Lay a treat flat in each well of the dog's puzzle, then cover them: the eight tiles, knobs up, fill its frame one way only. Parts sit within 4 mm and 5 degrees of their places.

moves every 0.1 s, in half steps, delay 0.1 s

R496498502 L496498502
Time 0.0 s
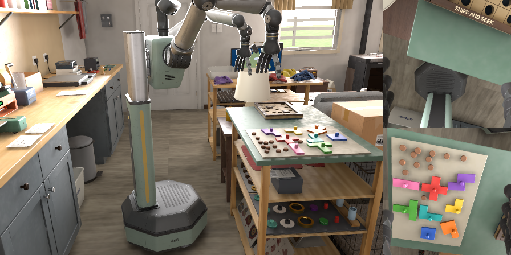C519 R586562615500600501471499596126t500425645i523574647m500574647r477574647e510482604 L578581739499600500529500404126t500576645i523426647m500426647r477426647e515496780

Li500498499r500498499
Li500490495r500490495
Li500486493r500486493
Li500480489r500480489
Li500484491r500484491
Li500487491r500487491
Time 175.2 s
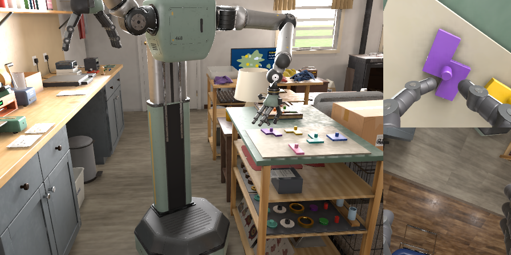C519 R421518496501600500587499549126t500425645i523574647m500574647r477574647e394438567 L597629634500600500586500551025t500522645i523398629m500480646r477397629e622511687

L498528500
L498528502
L498520502e500512494
L498512502e498512496
hold
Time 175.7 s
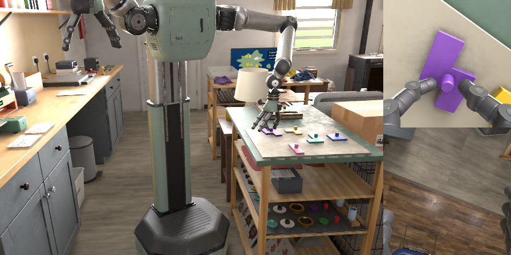C519 R421518496501600500587499549126t500425645i523574647m500574647r477574647e394438567 L597636634500600500586500551025t500522645i523398629m500480646r477397629e623514684

hold
hold
hold
L500500502t500497500m500503500
L500502502t500495500m500505500
hold
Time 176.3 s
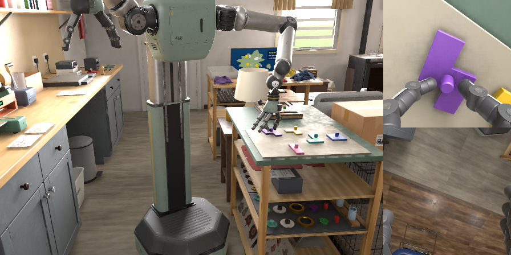C519 R421518496501600500587499549126t500425645i523574647m500574647r477574647e394438567 L597637634500600500586500551023t500521645i523398629m500481647r477397629e623515684

Lt500495500m500505500
Lt500495500m500505500
Lm500505500
L498496500t500499500m500503499
L498494500t500495498i500503503m500509496r500503502
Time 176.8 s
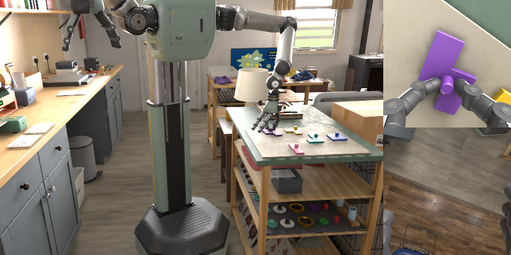C519 R421518496501600500587499549126t500425645i523574647m500574647r477574647e394438567 L597637634500600500586500551013t500516645i523398629m500485647r477397629e623515684

L500484502t500491496i500506505m500516493r500506505
L502470504t500489495m500517492r500506505
L503448512500496500500t500488495i500506505m500517493r500506505
L509432528500490500500i500506505r500506505
L523440559500476500500i500507505r500507505
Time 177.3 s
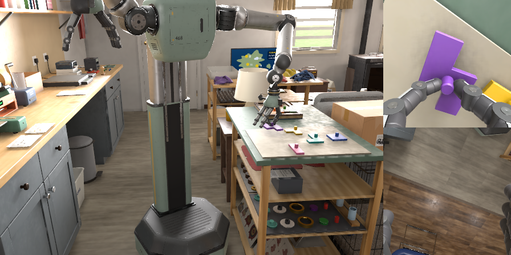C519 R421518496501600500587499549126t500425645i523574647m500574647r477574647e394438567 L597628635500600500585500553010t500515644i523404635m500487646r477404635e622512689

L536460590500464500500i500507505r500507504
L542480614500456500500r500507504
L548494624500452500500i500505503r500507504
L550500627500450502500r500507504e419476602
L552500627498448500500r500507504e418480590
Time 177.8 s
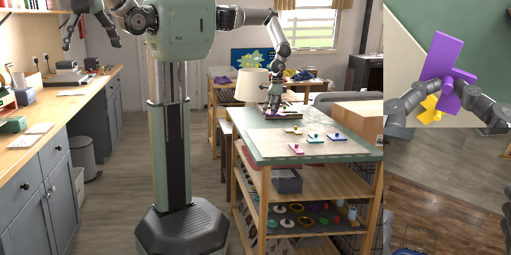C519 R421518496501600500587499549126t500425645i523574647m500574647r477574647e394438567 L609620663500600500559500581010t500515644i523412641m500487646r477414641e607503719

L550500625498448500500i500503502r500506503e422482572
L550498627500450500500e435482553
L550500629500450500500e440488543
L550500625500450498500i500501500r500502501e452490532
L550498625500450498500e461496524
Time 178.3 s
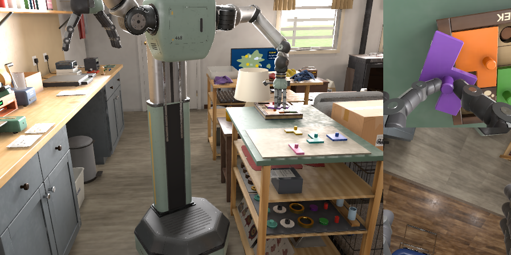C519 R421518496501600500587499549126t500425645i523574647m500574647r477574647e394438566 L623621698500600499514501599010t500515644i523416643m500487646r477421645e587498738

L550498627500450500500e469502519
L548502622498452500500i500502501
L545504608500456498500i500504502
L532522580500468498500
L518538551500480500500
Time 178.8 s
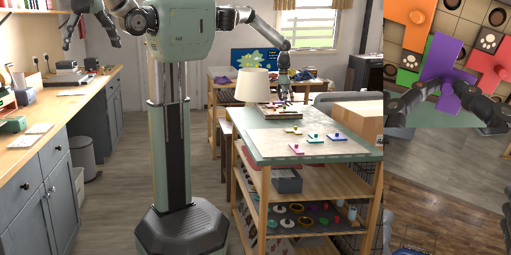C519 R421517496501600500587499549126t500425645i523574647m500574647r477574647e395438566 L636622730501600498469502595010t500515644i523419644m500487646r477422645e580500742

L509534522502490500500
L502522506
L498508500
hold
hold
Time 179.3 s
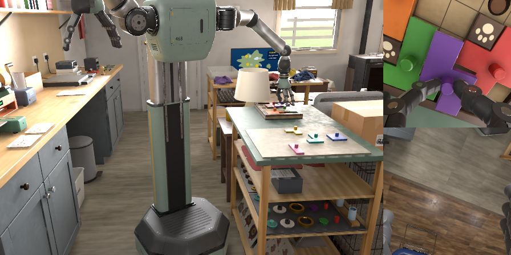C519 R422518496501600500587499549126t500425645i523574647m500574647r477574647e395438566 L638629734501600498463502593010t500515644i523420645m500487646r477422645e584504740

hold
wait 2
L498500500
L496500500
hold
hold
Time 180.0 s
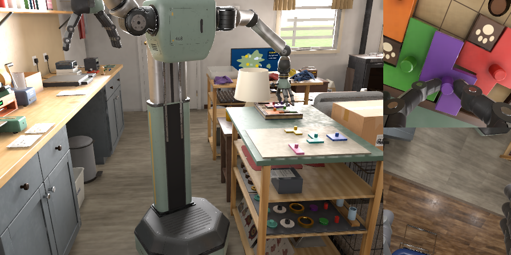C519 R421518496501600500587499549126t500425645i523574647m500574647r477574647e395438566 L638629734501600498463502593010t500515644i523420645m500487646r477422645e584504740

hold
L500498502498504500500
L500500502498508502500
L498502502500508502500
L498506500t500492497i500501500m500513495
L498508500t500497499m500505498
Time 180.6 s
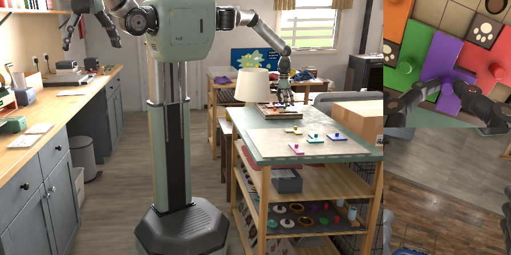C519 R421518496501600500587499549126t500425645i523574647m500574647r477574647e395438566 L638629734500600498467502594010t500515644i523420645m500487646r477422645e585504739

L500508500t500500499i500499500m500501500
L500508502t500499500i500499500m500501500
L498508502t500499500m500501500
L498506500t500499500
L500504500m500502499
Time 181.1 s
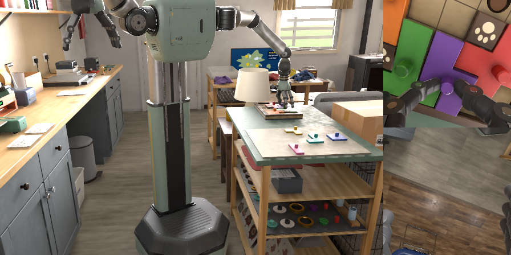C519 R421518496501600500587499549126t500425645i523574647m500574647r477574647e395438566 L638632734500600498468502595013t500516645i523420645m500485647r477422645e586506738

hold
Lt500498499m500503499
hold
Lm500503499
Lt500500499m500501499
Lt500504500m500497499
L498496500t500506500i500490494m500495499r500489494
Lt500507500i500487492m500494499r500486492
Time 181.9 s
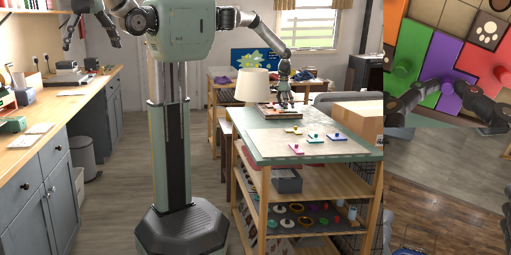C519 R421518496501600500587499549126t500425645i523574647m500574647r477574647e395438566 L638633734500600498468502595014t500517644i523420645m500485646r477422645e586506738

L498496502t500504500i500486492m500496500r500483489
L498488500i500487491m500498501r500487491
L498478496i500489492r500489492
L503466482r500492494
L508460464i500496496r500495496
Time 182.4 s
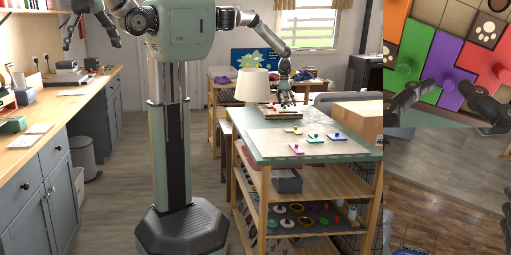C519 R421518496501600500587499549126t500425645i523574647m500574647r477574647e395438566 L638630734500600498468502595025t500523645i523402633m500479646r477403633e585505739

L515472431i500498498e512498493
L523488403i500497497e531510481
L530496385i500497498r500499499e548516468
L532498377e554518459
L532496375i500497497e561510449
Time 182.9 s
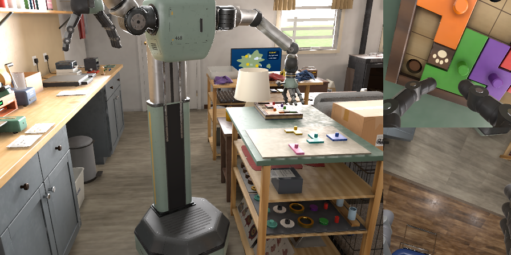C519 R421518496501600500587499549126t500425645i523574647m500574647r477574647e394438566 L643625713500600498468502595025t500523645i523400632m500480647r477398630e591505735

L530498379502500500500i500498498e561512441
L530498375
L530496375
L530496377500502500500
L530498377
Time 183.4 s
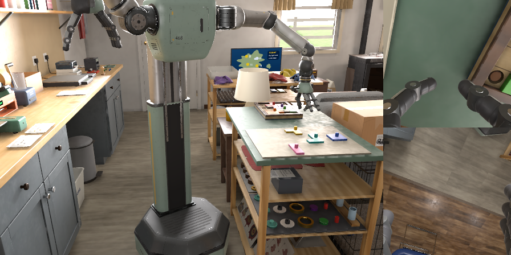C519 R421518496501600500587499549126t500425645i523574647m500574647r477574647e394438566 L653625679500600499468501595025t500523645i523397629m500480647r477398629e608507717

L528500379
L530502375
L530504377
L530506377
L530506379502502498500
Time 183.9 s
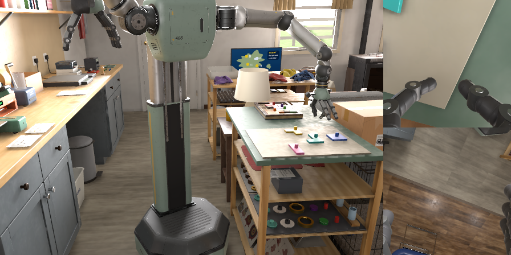C519 R421518496501600500587499549126t500425645i523574647m500574647r477574647e394438567 L662626644500600499468501595025t500523645i523397629m500480647r477398629e622508689

L530508379
L525508397
L518506415
L511504446
L505502476
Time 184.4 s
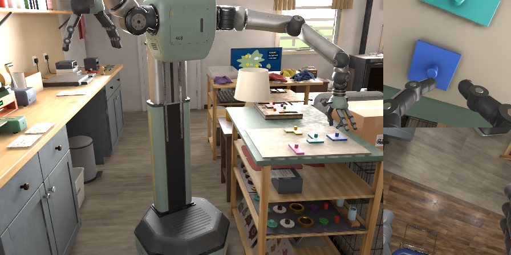C519 R421518496501600500587499549126t500425645i523574647m500574647r477574647e394438567 L670628614500600500469500595025t500523645i523397629m500480647r477398629e624514657

L502498494
hold
hold
hold
L500512502
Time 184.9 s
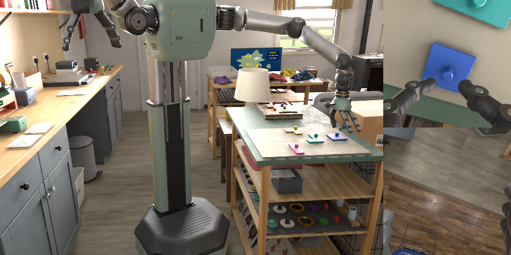C519 R421518496501600500587499549126t500425645i523574647m500574647r477574647e394438567 L670629611500600500469500595025t500523645i523397629m500480647r477398629e624515653

L502524504
L500528504
L498526502
L498520502
L498510502
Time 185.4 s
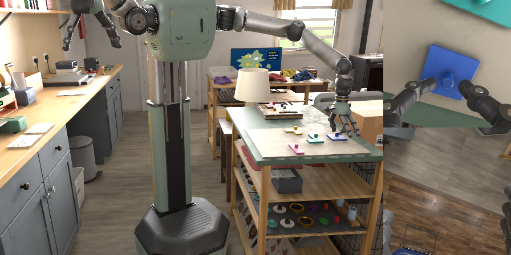C519 R421518496501600500587499549126t500425645i523574647m500574647r477574647e394438567 L671634611500600500469500595025t500523645i523397629m500480647r477398629e622520650

L498504502
hold
hold
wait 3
L498496502
hold
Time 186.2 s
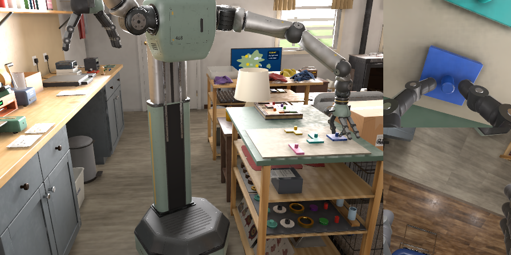C519 R421518496501600500587499549126t500425645i523574647m500574647r477574647e394438567 L671637611500600500469500595025t500523645i523397629m500480647r477398629e622521650

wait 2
L498500502t500497500m500504500
Lt500496500m500505500
Lm500505500
L500498502t500496501m500505500
Lt500496501m500505500
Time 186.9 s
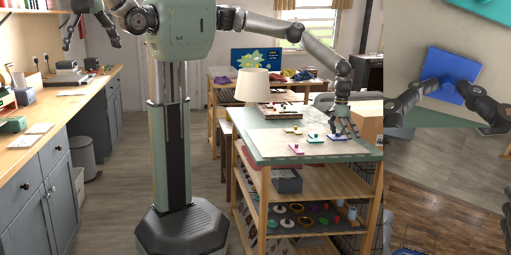C519 R421518496501600500587499549126t500425645i523574647m500574647r477574647e394438567 L671637611500600500469500595020t500520644i523397629m500483647r477398629e622521650

L498498502t500496500m500505500
L498496502t500495500m500506500
L498492502t500496498i500501501m500507497r500501501e500492496
L498482502t500492497i500506505m500513494r500505504e504486498
L496468504t500488494m500518490r500506505e506478510
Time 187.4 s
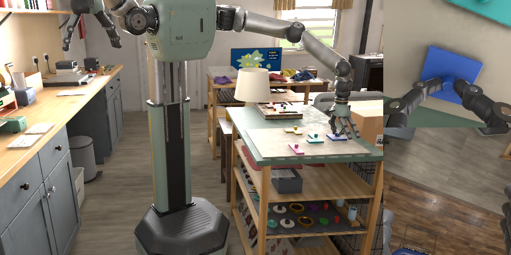C519 R421518496501600500587499549126t500425645i523574647m500574647r477574647e394438567 L671637611500600500469500595012t500517646i523397629m500487648r477398629e622520650

L493446516t500488495i500506505m500517492r500506505e510462535
L484432531t500487495i500506505m500518492r500506505
L469440563i500506505r500506505
L453458592i500507505r500507505
L446478614i500507505r500507504
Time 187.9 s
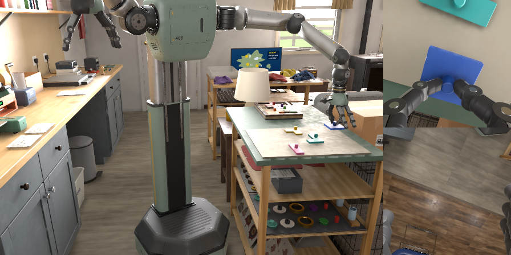C519 R421518496501600500587499549126t500425645i523574647m500574647r477574647e394438567 L667623618501600500469500595010t500516645i523406636m500488646r477406636e625509665

L440492623i500504503r500507504
L438500623498500500500t500489496i500504502r500507504
L438500625i500501501r500507504
L440498621r500507504
L438500623500500502500i500502501e433500611
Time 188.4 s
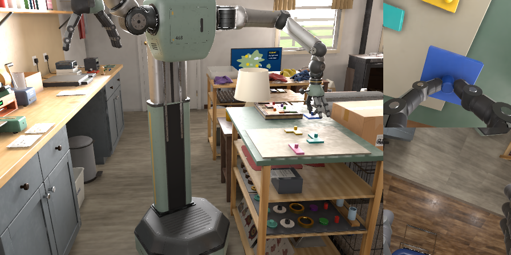C519 R421518496501600500587499549126t500425645i523574647m500574647r477574647e394438567 L652620651501600499469501595010t500516645i523413641m500488647r477416642e617506702

L438500623i500501500r500504502e425506604
L438500623
L436500625i500502501
L438498625i500504502e406484582
L438498625498500500500e404482571
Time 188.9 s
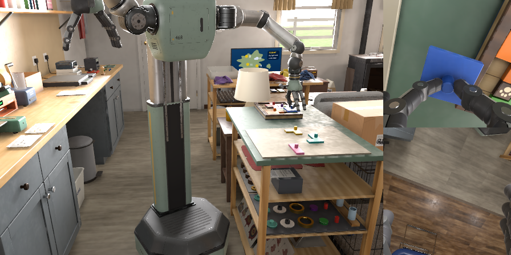C519 R421518496501600500587499549126t500425645i523574647m500574647r477574647e394438566 L635621685501600499469501595010t500516645i523414641m500488647r477421645e596505731

L438500621e407476558
L440502621i500503501r500501500e410476548
L447506608e424480534
L460522580i500503501e453492520
L473538553i500503501e482510507
